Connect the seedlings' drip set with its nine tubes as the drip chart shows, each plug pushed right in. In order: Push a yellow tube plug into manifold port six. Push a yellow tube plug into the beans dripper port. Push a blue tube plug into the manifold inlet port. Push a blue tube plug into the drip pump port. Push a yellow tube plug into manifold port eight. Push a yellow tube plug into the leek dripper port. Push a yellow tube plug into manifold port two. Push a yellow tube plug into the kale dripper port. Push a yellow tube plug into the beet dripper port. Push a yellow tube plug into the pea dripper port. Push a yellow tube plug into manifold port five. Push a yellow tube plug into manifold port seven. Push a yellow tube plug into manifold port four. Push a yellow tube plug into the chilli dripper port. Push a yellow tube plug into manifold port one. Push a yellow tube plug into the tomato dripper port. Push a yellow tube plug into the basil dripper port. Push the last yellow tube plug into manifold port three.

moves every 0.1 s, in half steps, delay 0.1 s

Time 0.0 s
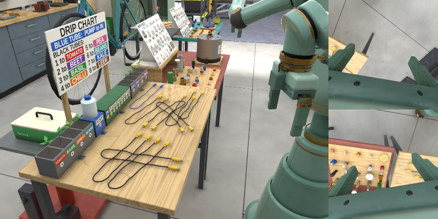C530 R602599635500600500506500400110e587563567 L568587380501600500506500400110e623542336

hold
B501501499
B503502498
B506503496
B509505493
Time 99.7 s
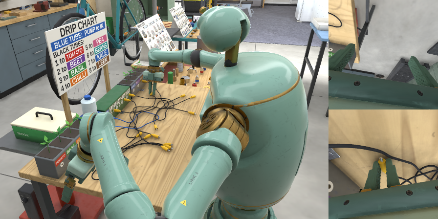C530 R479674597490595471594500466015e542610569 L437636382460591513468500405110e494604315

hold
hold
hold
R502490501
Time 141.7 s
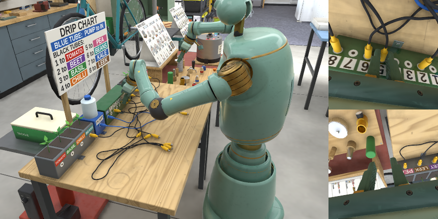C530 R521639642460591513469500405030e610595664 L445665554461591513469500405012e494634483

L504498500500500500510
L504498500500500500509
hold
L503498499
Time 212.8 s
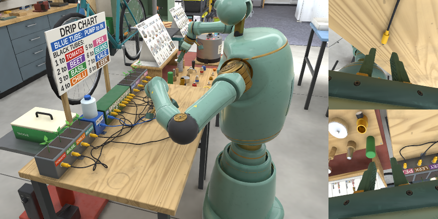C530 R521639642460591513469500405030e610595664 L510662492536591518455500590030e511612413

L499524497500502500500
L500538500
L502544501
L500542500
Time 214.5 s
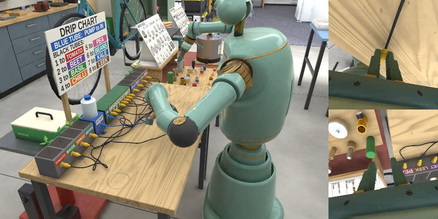C530 R521639642460591513469500405030e610595664 L509666492536591518456500590012e511615414

L468402530
L457398541501494498500
L452398548501484498500
L450398549500460500500
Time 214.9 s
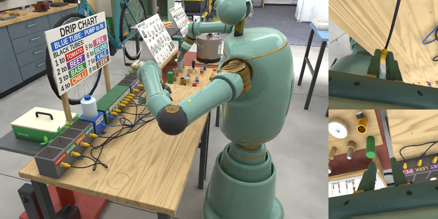C530 R521639642460591513469500405030e610595664 L502645499536591519453500588012e504608420

L450402549500436500500
L451418547501418498500
L451440547503408499500
L450466549503404499500
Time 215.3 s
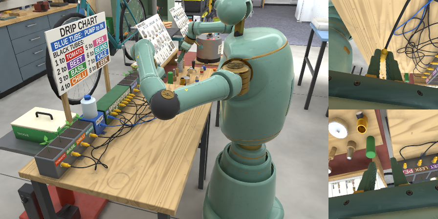C530 R521639642460591513469500405030e610595664 L490626510522591534415501553012e498598425

L448486548502404501500
L448496548504404502500
L450498549504404502500
L448500548502404501500
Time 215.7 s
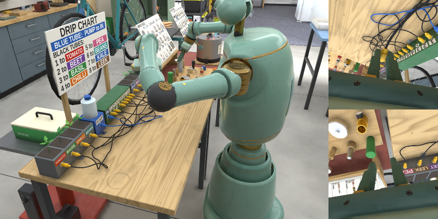C530 R521639642460591513469500405030e610595664 L479623520493591541401501483012e496593429

L448500548501404503500
L448500548501406503500
L451498547501410503500
L451498547501424503500
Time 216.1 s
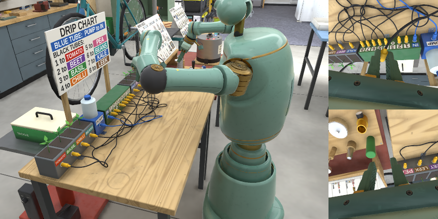C530 R521639642460591513469500405030e610595664 L467623531468591527437500422012e490585443

L451500547501442503500
L451504545501468503500
L452508543499488502500
L457526532
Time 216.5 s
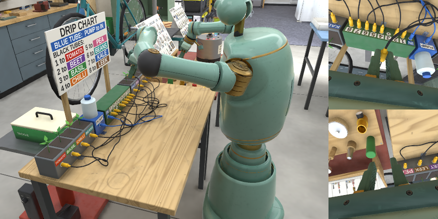C530 R521639642460591513469500405030e610595664 L456623541459590513469500405012e487578461

L466546519
L477562504502502501500
L484574491
L489580485
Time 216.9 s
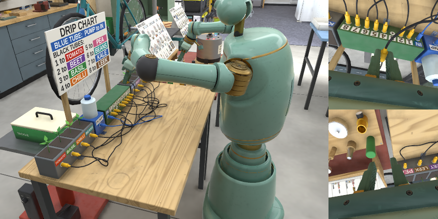C530 R521639642460591513469500405030e610595664 L449634544459590513469500405012e485584466

L491582485
L493580486
L491578485
L491572485
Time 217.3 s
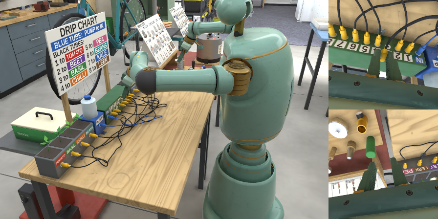C530 R521639642460591513469500405030e610595664 L447652541459590513469500405012e484595464

L495564487
L497542492
L498522495
hold
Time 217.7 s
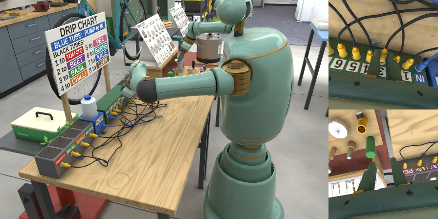C530 R521639642460591513469500405030e610595664 L445664539459590513469500405012e484603462

hold
hold
L500498500500498500500
hold
L500500500
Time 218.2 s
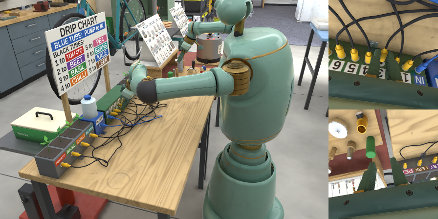C530 R521639642460591513469500405030e610595664 L445664538459590513469500405012e484604462

L497500501501500498500
L493500501
L490500503
L488500504
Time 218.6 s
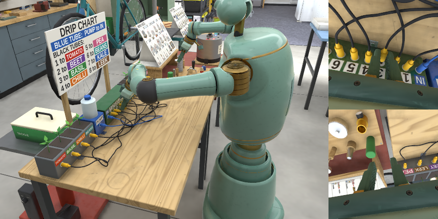C530 R521639642460591513469500405030e610595664 L444665538460591513470500405012e484604463

L488498504
L483498504500500500500
L481500505
L482498508
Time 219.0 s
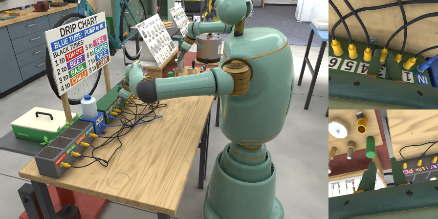C530 R521639642460591513470500405030e610595664 L442665539461591513470500405012e484604464

L484498507
L487498505
hold
L495498502
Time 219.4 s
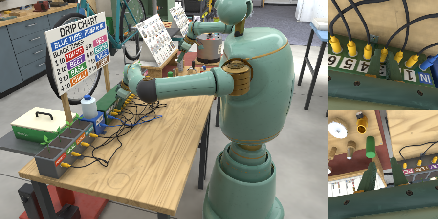C530 R522639642460591513470500405030e610595664 L440665539461591512470500405012e484605466

L497498503
L501498503
L504498502
hold
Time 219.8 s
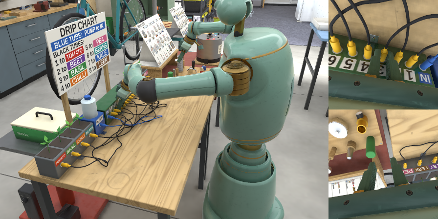C530 R521639642460591513469500405030e610595664 L440665539460591513470500405012e484605465

hold
L504498502500502500510
L504498502500502500509
L502498501500500500500
hold
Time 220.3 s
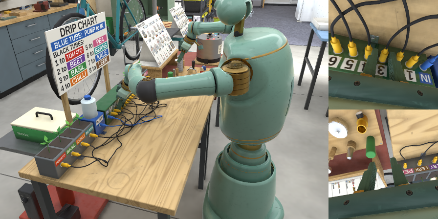C530 R521639642460591513469500405030e610595664 L440665540460591513469500405022e484605465

L501496498
L503486499
L505472498
L511446489
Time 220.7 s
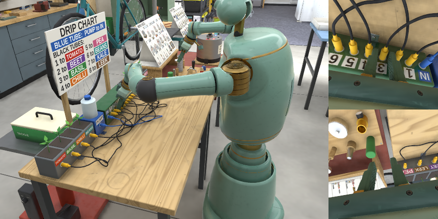C530 R521639642460591513469500405030e610595664 L441663540460591513469500405021e484604465

L517430474500500500509
L526438442
L534456410
L539470388
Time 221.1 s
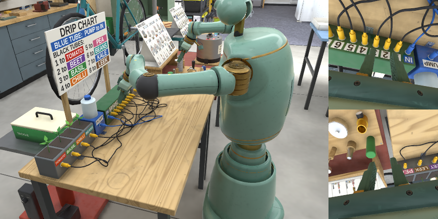C530 R521639642460591512470500405030e610595664 L445650531460591513469500405030e485597457

L543476379
L544478376498500499500
L543478375
L543478373
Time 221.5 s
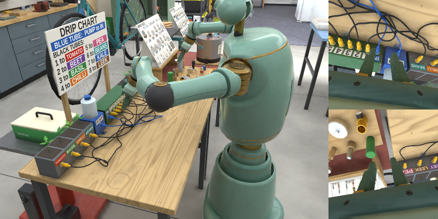C530 R521639642460591512470500405030e610595664 L455644505459590513469500405030e495594431

L543478375
L541480383
L539482395498500499500
L528488427
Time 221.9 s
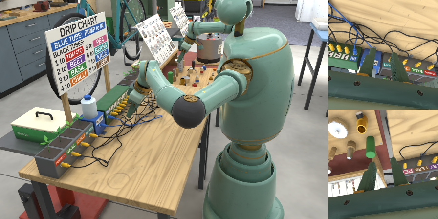C530 R521639642460591512470500405030e610595664 L463640482460590514469501405030e514595409

L515494459
L505498483
L502500494
hold
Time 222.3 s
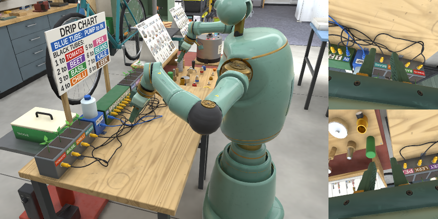C530 R521639642460591513469500405030e610595664 L467638471460591513469500405030e525596402

hold
hold
hold
hold
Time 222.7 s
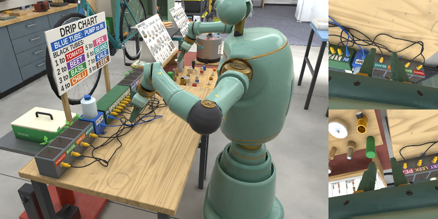C530 R521639642460591513469500405030e610595664 L467639471460591513469500405030e525596402

hold
hold
hold
hold
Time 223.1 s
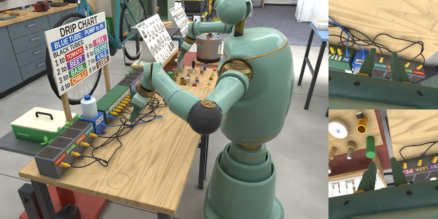C530 R521639642460591513469500405030e610595664 L467639471460591513469500405030e525596402

done
